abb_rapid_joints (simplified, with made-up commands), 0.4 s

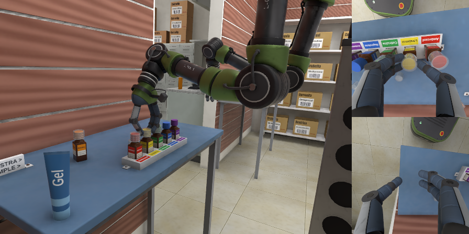R joints -13 3 113 -37 -104 -115, 477 -182 945, -3 6 -100, -42 90 7, 34, tips 0 -26 145, 12 25 147, -12 25 147. L joints 2 -8 114 -38 -103 -100, 405 290 884, 0 -6 -100, -3 100 -6, 24, tips 0 21 145, 12 -21 146, -12 -21 146. Torso joints 686. Base. Camera -155 765 1091, 66 -72 -22, -73 -68 4
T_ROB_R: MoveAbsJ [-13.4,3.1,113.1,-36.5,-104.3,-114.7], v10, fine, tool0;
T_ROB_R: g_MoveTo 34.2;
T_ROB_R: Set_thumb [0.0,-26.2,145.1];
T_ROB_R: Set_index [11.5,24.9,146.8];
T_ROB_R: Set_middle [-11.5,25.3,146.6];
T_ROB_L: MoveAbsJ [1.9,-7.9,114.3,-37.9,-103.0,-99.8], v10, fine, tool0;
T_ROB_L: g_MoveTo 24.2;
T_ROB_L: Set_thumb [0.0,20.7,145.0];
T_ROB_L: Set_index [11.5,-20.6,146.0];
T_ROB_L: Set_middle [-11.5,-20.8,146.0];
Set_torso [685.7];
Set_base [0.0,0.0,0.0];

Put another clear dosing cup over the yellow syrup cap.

T_ROB_R: g_MoveTo 34.3;
T_ROB_R: Set_thumb [0.0,-25.8,145.1];
T_ROB_R: Set_index [11.5,25.6,146.3];
T_ROB_R: Set_middle [-11.5,25.1,146.7];
T_ROB_L: MoveAbsJ [1.7,-7.6,116.9,-38.0,-103.6,-103.8], v30, fine, tool0;
T_ROB_L: g_MoveTo 33.3;
T_ROB_L: Set_thumb [0.0,26.1,145.1];
T_ROB_L: Set_index [11.5,-25.9,146.1];
T_ROB_L: Set_middle [-11.5,-26.1,146.1];
Set_base [-0.1,0.0,0.0];
